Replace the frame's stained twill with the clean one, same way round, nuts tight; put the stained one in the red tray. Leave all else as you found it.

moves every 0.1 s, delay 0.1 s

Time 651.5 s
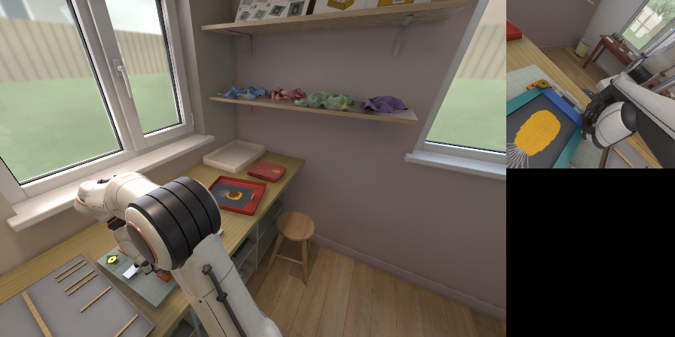C529 R426643352501600501591500458016t523547676i533585678m509584677r485561579l469559572e472547302

R502499499499513501500
hold
R501499499t501516495i499492497m499495498
R501499500500500500500
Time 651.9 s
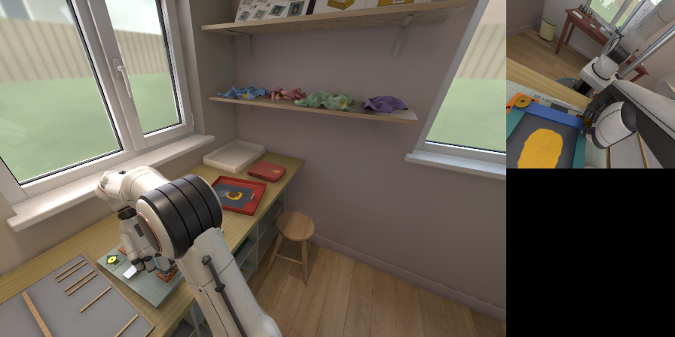C529 R426643352500600500574500433016t522547676i533585678m509584676r485561579l469559572e472548306

hold
R501499499
hold
R501499500
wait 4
Rt501508498i499496499m500497499r501500500l499500500
Rt500499500i500499500m500499500
Ri500501500m500501500
Rt500499500i500502500m500502500
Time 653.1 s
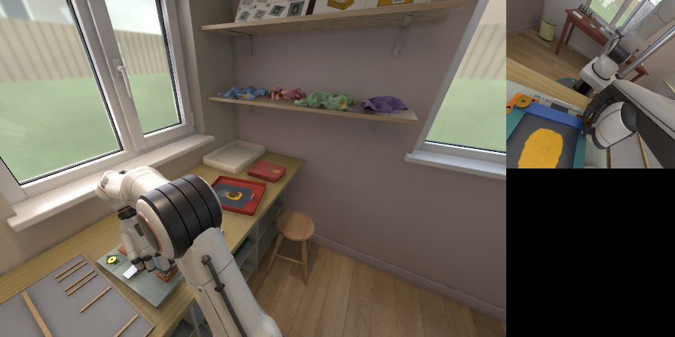C529 R426643352501600500574500433019t521545676i534586678m508585677r486561579l468559572e472549307

Rt500499500i500502500m500503500r499500500l501500500
Rt500498500i500503500m500503500
Rt500492500i500507500m500508500r499500504l501500503
Rt500493500i500507500r500499506l502498507
Rm501506501r500497510l502496506
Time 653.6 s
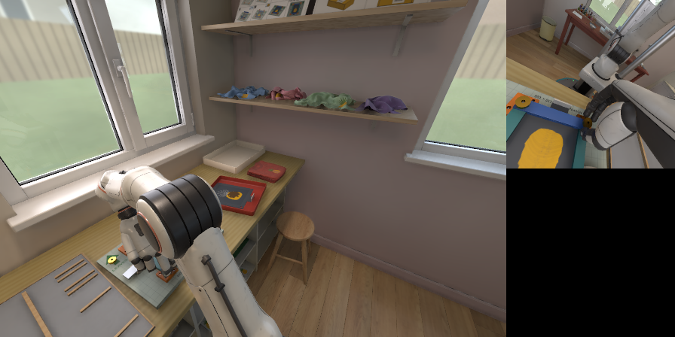C529 R426643352501600500574500433026t521542676i534590678m508589677r486561580l468559573e472549307

Rr500498506l501498506
R501499499l500501504
Rr500500503l500501504
R501499498500496501500l501499503
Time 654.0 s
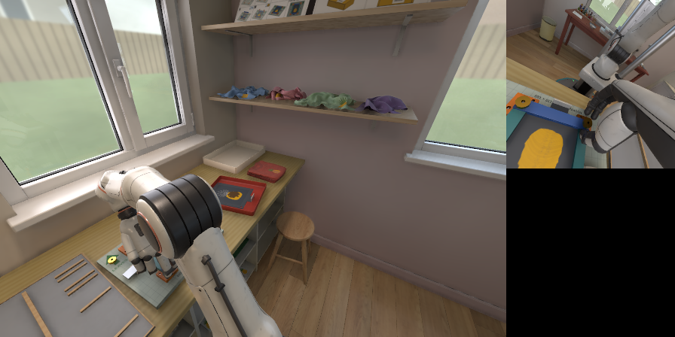C529 R426643352501600500574500433036t521538676i534595678m509595678r486559589l469556581e472549307

R501499499500491501500r500500503l501498503
R501499499500479500500i500501500r500499502l501499501
R501499499500462500500r500499502
R501499499500451500500
